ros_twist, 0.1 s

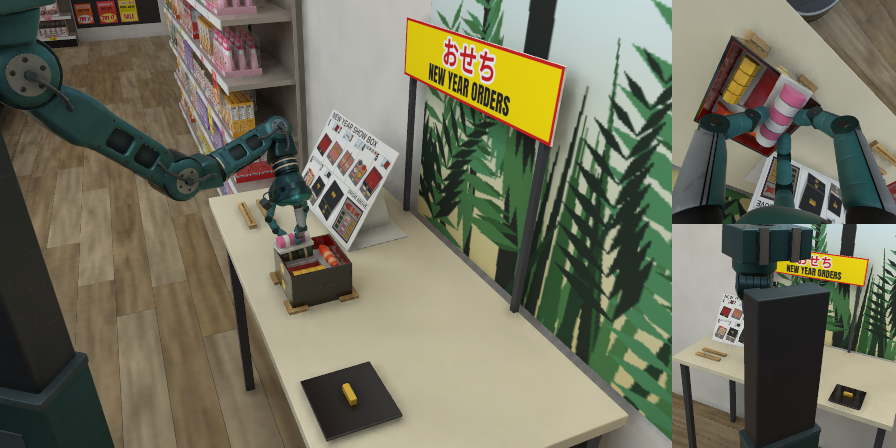R 462 -288 146, 0 0 -100, 73 68 0, 30, tips 0 -28 152, 18 10 150, -18 11 150. Base. Camera -608 -672 810, 84 22 -49, 24 -97 -2

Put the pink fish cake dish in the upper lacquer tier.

twist: {linear: {x: -0.026, y: -0.100, z: -0.056}, angular: {x: 0.02, y: 0.00, z: -0.46}}
gripper: {position: 0.016}
thumb: {thumb_x: 0.000, thumb_y: 0.000, thumb_z: 0.000}
index: {index_x: 0.000, index_y: 0.000, index_z: 0.000}
middle: {middle_x: 0.000, middle_y: 0.000, middle_z: 0.000}
cmd_vel: {linear: {x: 0.000, y: 0.000}, angular: {z: 0.00}}
